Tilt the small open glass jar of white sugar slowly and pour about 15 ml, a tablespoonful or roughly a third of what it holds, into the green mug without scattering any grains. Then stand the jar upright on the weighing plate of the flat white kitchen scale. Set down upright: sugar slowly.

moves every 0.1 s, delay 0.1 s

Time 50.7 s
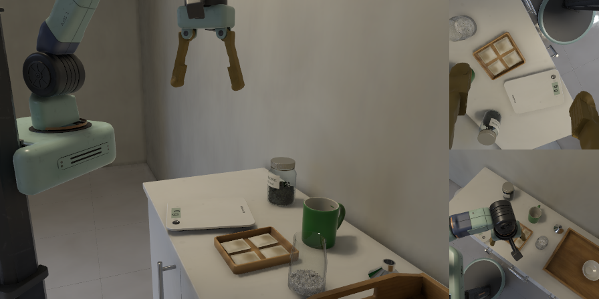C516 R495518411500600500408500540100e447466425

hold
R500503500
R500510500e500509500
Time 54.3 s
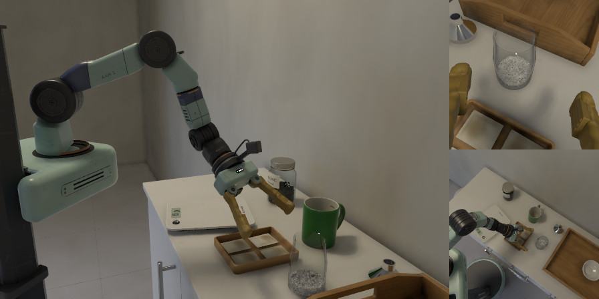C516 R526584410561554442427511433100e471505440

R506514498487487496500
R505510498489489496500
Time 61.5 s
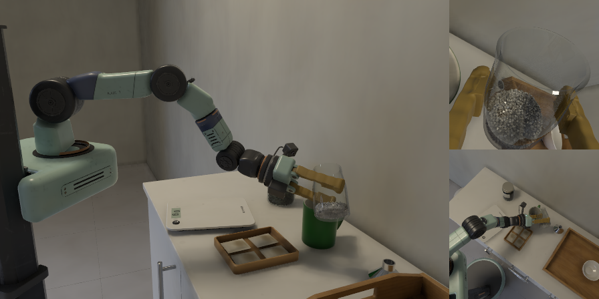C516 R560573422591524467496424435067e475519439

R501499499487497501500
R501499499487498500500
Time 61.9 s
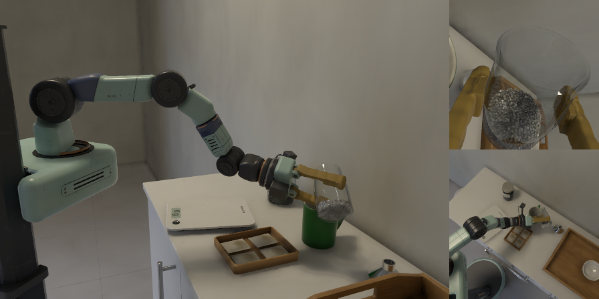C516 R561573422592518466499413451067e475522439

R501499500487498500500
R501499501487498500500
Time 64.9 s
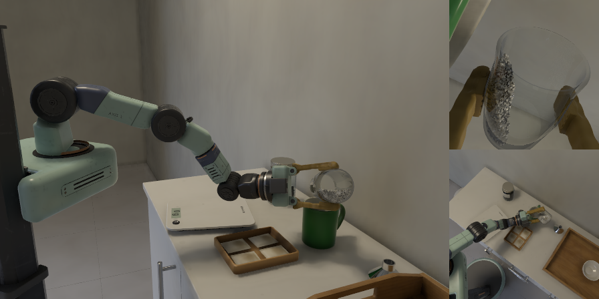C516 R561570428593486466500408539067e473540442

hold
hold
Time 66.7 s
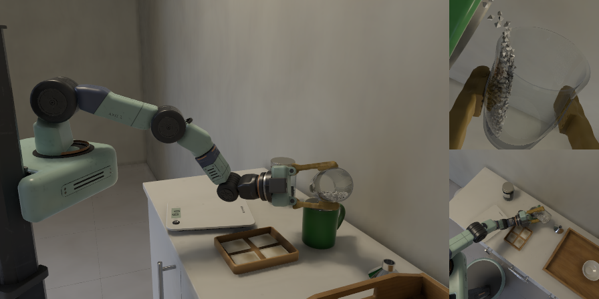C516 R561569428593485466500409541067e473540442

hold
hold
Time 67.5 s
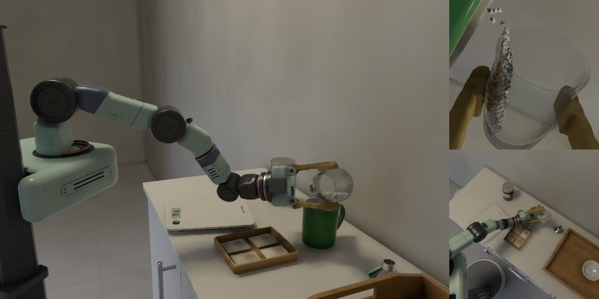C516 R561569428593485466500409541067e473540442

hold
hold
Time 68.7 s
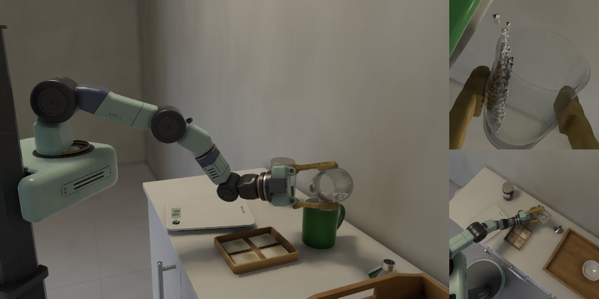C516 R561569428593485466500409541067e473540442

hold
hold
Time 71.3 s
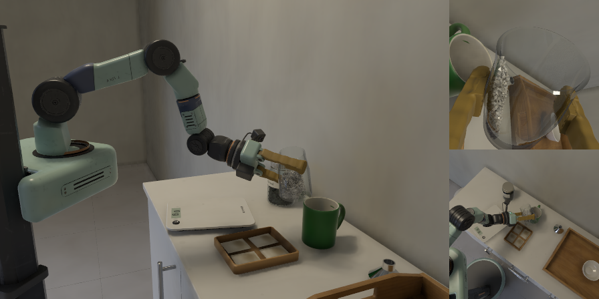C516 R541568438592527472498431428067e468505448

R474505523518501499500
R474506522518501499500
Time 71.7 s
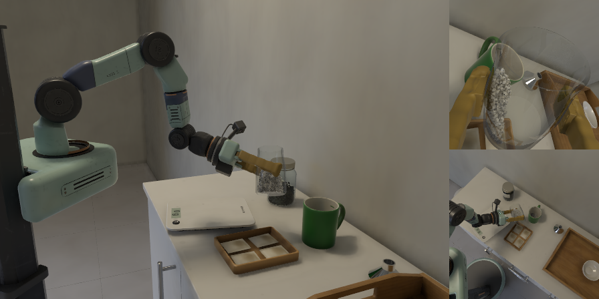C516 R530571447592533478496453412067e464502455

R474508523517502499500
R475508522517503499500
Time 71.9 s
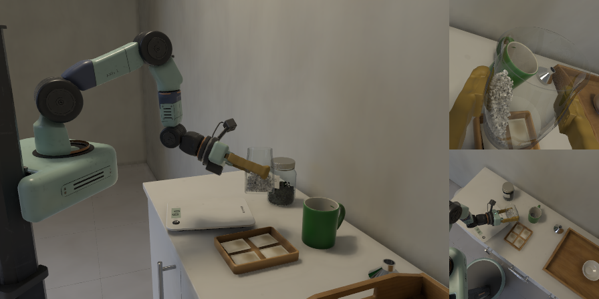C516 R524572452592535481494465407067e462502459

R475509522518503499500
R474509522518503498500
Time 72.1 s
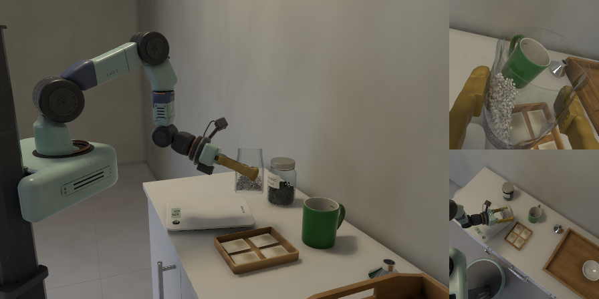C516 R519574457592536483491477403067e459502463

R474509523516502498500
R475510523513501499500
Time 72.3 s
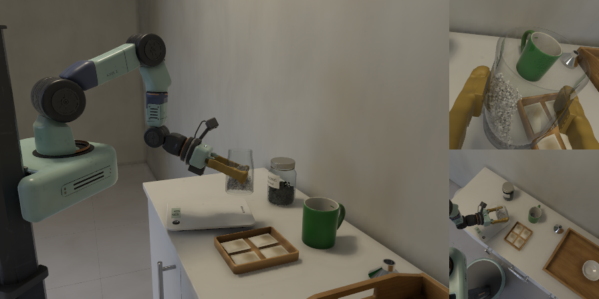C516 R513576461592537486489490401067e456503467

R475511522510500499500
R477515519506499500500
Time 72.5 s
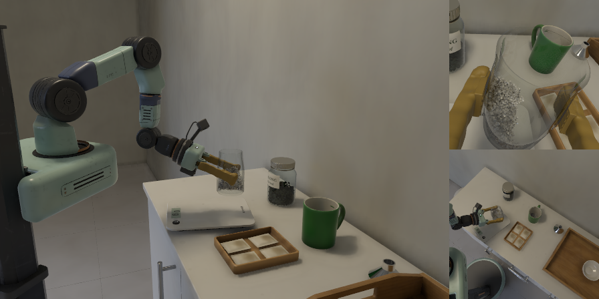C516 R507578466592537488488498401067e452505472

R481519516
R487521511501499500500
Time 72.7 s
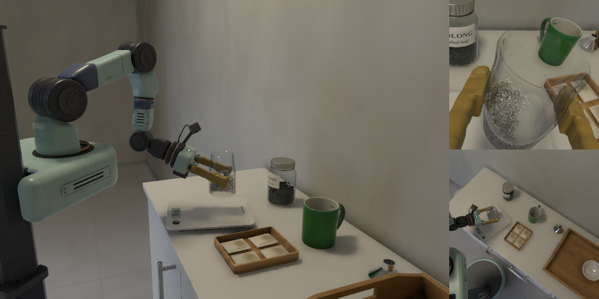C516 R503582469592537490489500401067e449509476

R492521507
R496518503
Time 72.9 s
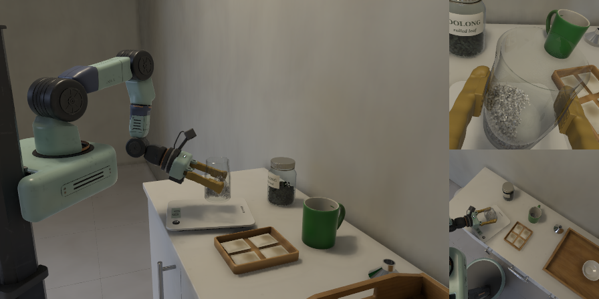C516 R501587471592537490489500401067e448514478

R498514502
R499509501
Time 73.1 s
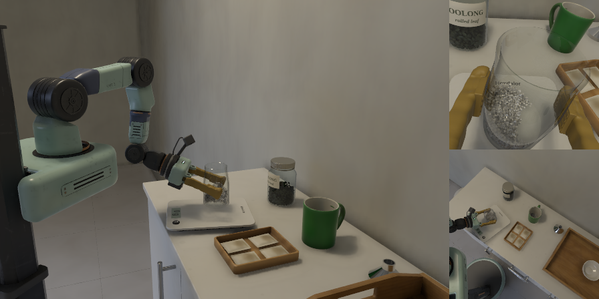C516 R501590471592537490489500401067e448517479

R500505500
R500502500
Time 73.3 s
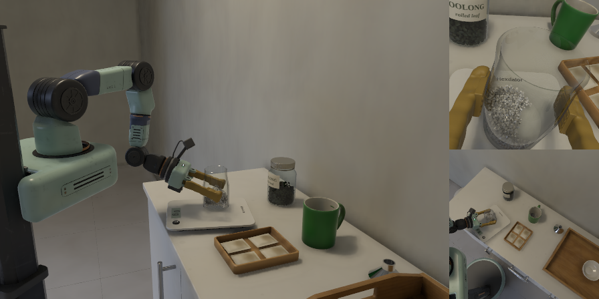C516 R501591472592537490490500401067e448518479

hold
hold
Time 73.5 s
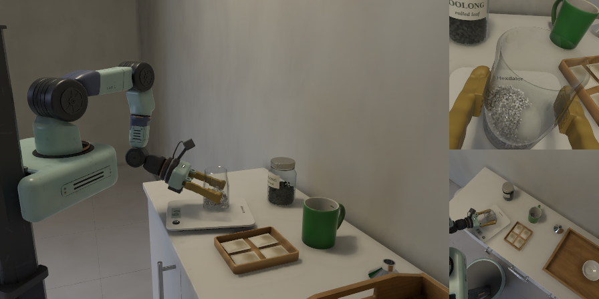C516 R501592472592537490490500401067e448519479

hold
hold
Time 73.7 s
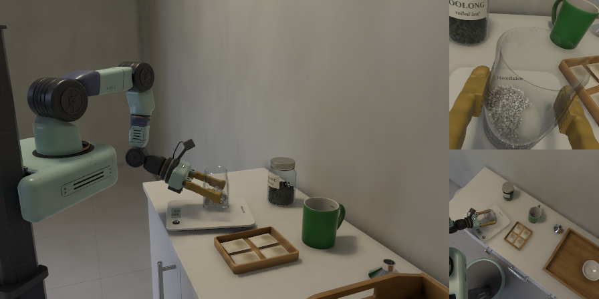C516 R501592472592537490490500401067e448519479

hold
hold
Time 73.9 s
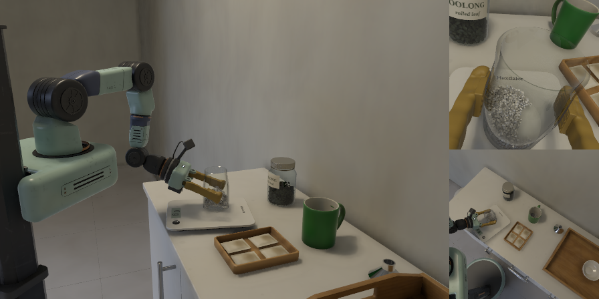C516 R501592472592537490490500401067e448519479

R500500499
R500502499
R500503500
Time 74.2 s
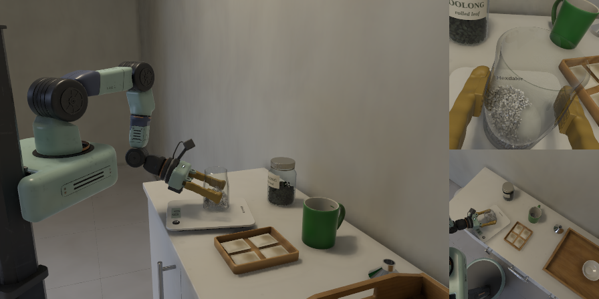C516 R501592471592537490490500401067e448519479

R500504500
R500504500
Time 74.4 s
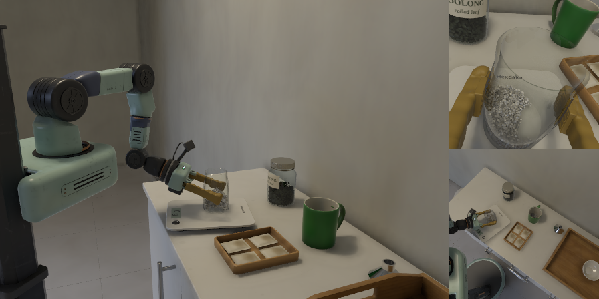C516 R501593471592537490490500401067e448520479

R500504500
R499504500
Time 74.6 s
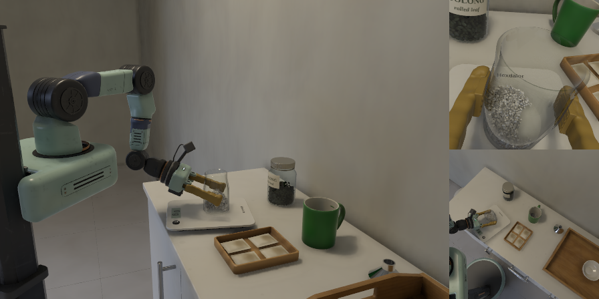C516 R501594471592537490490500401067e448521479

R499505500
R500500500
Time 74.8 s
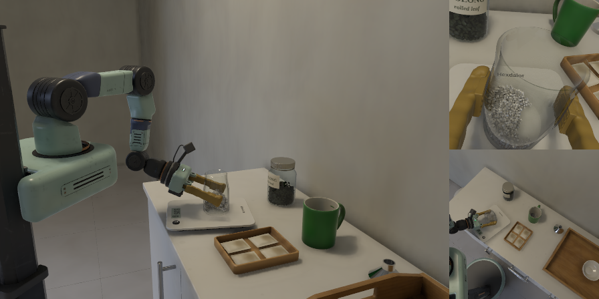C516 R501594471592537491490500401067e448521479

hold
hold
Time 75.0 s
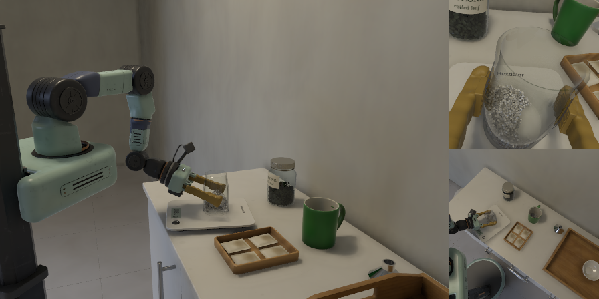C516 R501594471592537491490500401067e448521479

hold
hold
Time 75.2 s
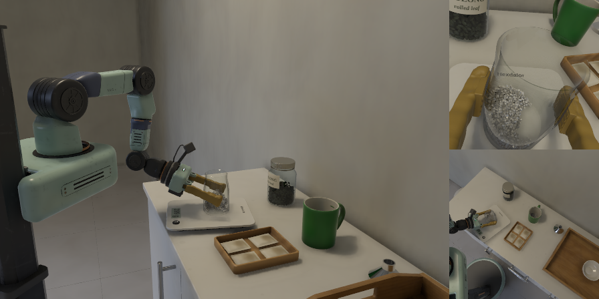C516 R501594472592537490490500401067e448521479

hold
R500500500500500500533
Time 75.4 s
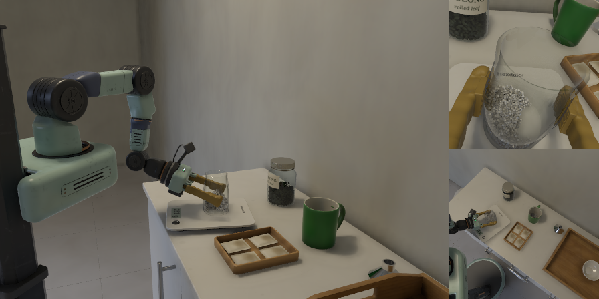C516 R501594471592537490490500401067e448521479

hold
hold
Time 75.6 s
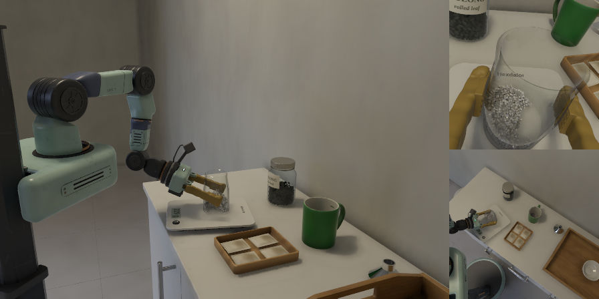C516 R501594472592537490490500401067e448521479

hold
hold
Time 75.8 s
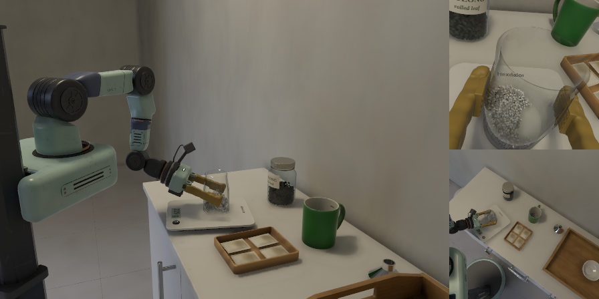C516 R501594471592537490490500401079e448521479

hold
hold
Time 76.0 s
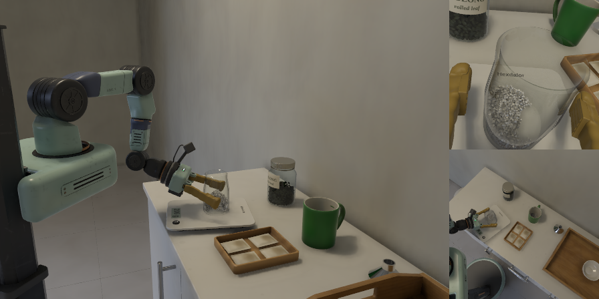C516 R501594471592537490490500401100e448521479

hold
R497499500
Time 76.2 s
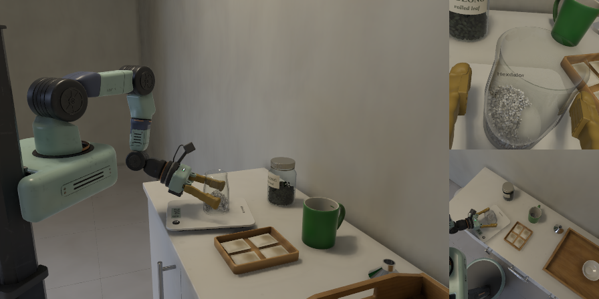C516 R501594471592537490490500401100e448521479

R492497500
R485493502
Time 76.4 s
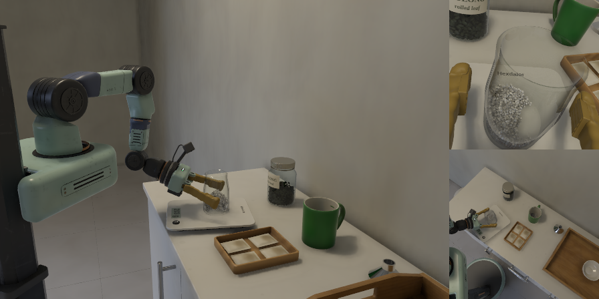C516 R500593472592537491490500401100e447520480

R475488503
R468481504
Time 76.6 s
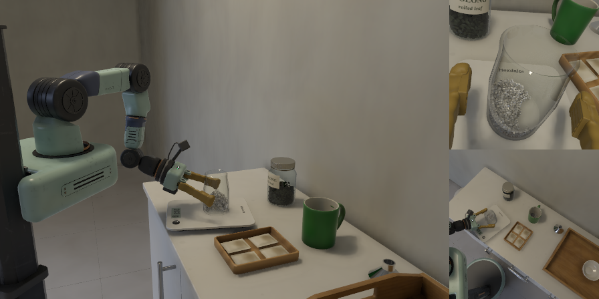C516 R495591472592537491490500401100e442518482

R466472504500500500500
R469467503
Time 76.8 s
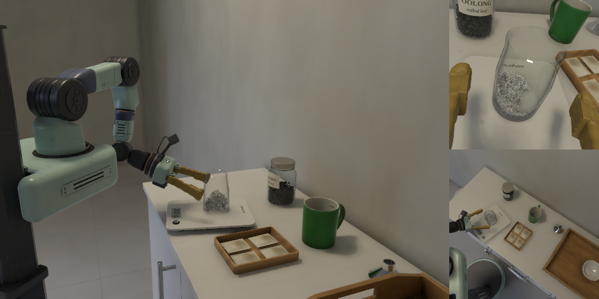C516 R487585473592537491490500400100e434512484

R475467502
R482472501
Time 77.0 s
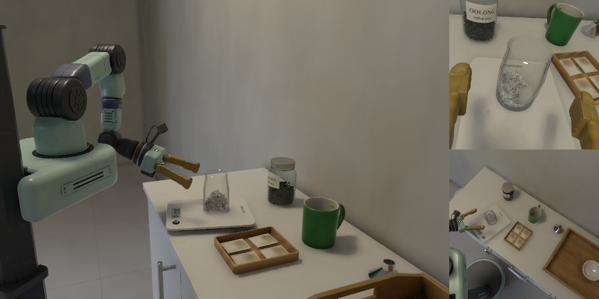C516 R481578474592537491490500400100e428505482

R488480501
R494488500
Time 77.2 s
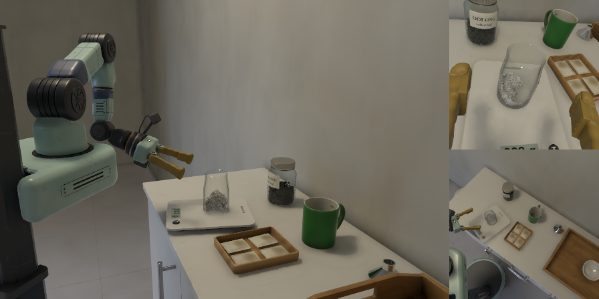C516 R478573474592538491490500400100e424500480

R498495500
hold
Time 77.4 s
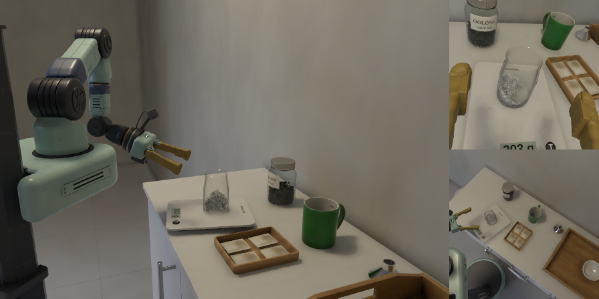C516 R478572474592537491490500400100e424499480

hold
hold
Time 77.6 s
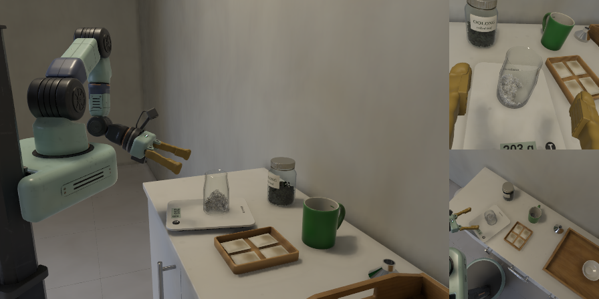C516 R478572474592537491490500400100e423499480

hold
hold
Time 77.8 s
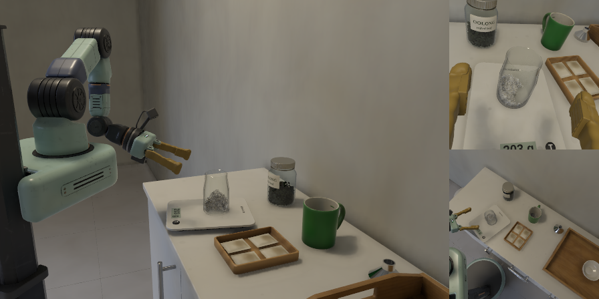C516 R478572474592537491490500401100e423499480

hold
hold
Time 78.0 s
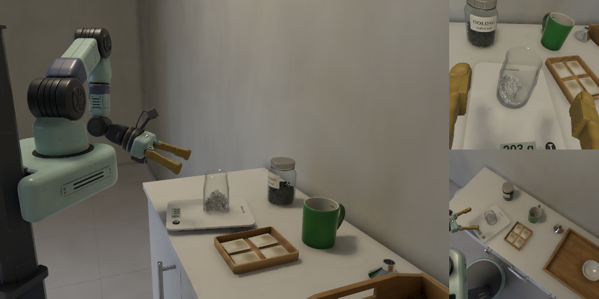C516 R478572474592537491490500401100e423499480

hold
hold
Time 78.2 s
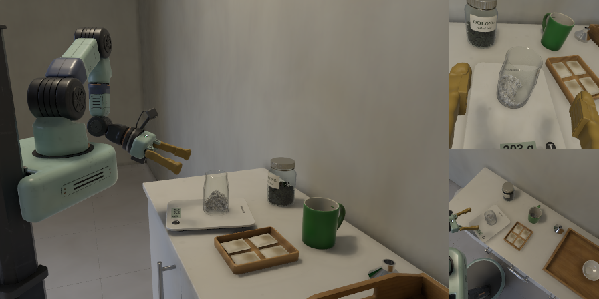C516 R478572474592537491490500401100e423499480

done
